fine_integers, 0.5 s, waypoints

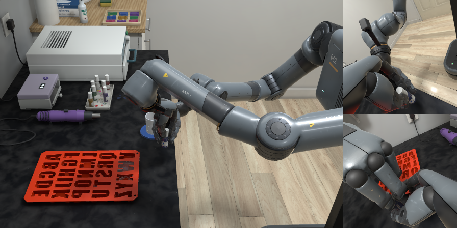R 616 -17 101, 8 86 -50, 96 -19 -19, 8, tips 17 29 123, 25 64 125, 6 44 75, -13 40 67. L 614 -11 139, 0 -1 -100, 56 83 -1, 7, tips 17 -31 124, 24 -56 125, 6 -54 124, -14 -43 56. Camera 642 875 808, -4 -82 -57, -100 4 2
61609,-1668,10114,-17889,-13074,-8426,824,1693,2906,12340,2503,6384,12482,560,4375,7481,-1309,4020,6706,61376,-1089,13868,9254,29991,-152,708,1680,-3139,12352,2430,-5619,12496,560,-5375,12433,-1359,-4315,5626

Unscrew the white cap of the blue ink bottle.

61609,-1685,10111,-17936,-13036,-8345,0,1783,3738,12116,2482,5570,12269,560,4375,7231,-1309,4020,6456,61369,-1101,13876,9256,29990,-152,0,1779,-4033,12118,2336,-4977,12204,560,-5264,12414,-1351,-4323,5628
